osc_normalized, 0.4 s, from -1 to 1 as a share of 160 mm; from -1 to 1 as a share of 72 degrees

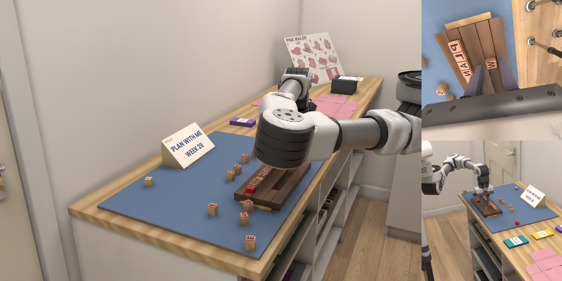R 538 -74 63, 0 -1 -100, -100 3 0, 31. Base. Camera 286 883 498, 44 -82 -36, -89 -46 -2

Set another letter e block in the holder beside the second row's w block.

[0.086, 0.202, 0.062, 0.004, 0.002, 0.308, 0.44, 0.000, 0.000, 0.000]
